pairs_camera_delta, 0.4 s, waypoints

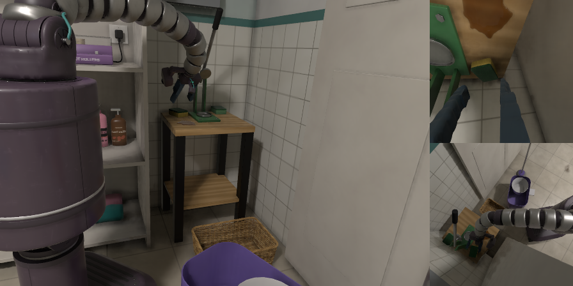R -208 -223 1411, -46 52 72, -79 14 -60, 84. Camera 938, 6 -95 -31

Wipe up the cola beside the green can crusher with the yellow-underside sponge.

position x=-18 y=+31 z=+47 rotation rx=+0.8 ry=+0.2 rz=+0.0
